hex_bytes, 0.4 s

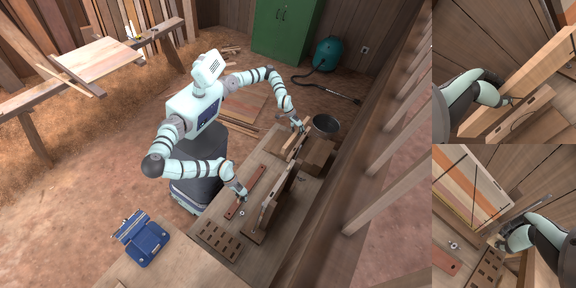R 114 1012 511, -1 100 0, 80 1 -59, 6, tips 12 30 104, 18 48 105, 4 49 105. L 471 1040 946, 9 99 -7, -80 12 59, 17, tips 12 -33 104, 18 -62 105, 3 -63 105. Base. Camera 1286, 0 77 64, 100 0 0

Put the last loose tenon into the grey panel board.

B119EC4F3800800800FFF800800800800800800800800800800800800800800800F8C800800800800800800800800800800800800
